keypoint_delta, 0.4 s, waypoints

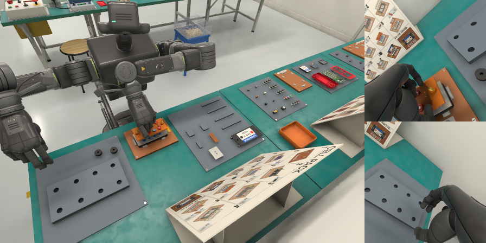R -363 492 293, 0 100 0, 51 -1 -86, 38, tips 15 20 125, 24 74 125, 6 73 125, -10 40 66, -21 39 59. L -123 585 457, 3 100 1, -52 1 85, 26, tips 16 -19 107, 17 -75 107, 6 -45 64, -10 -43 57, -22 -41 52. Base. Camera 639, 4 75 66, 100 -5 0

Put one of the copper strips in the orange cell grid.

R500500500502500496498500504t500500500i500500499m500500500r500500500l500500500 L500500500498501503502500496t499502501i500497500m500500500r500500500l500500500 B500500500
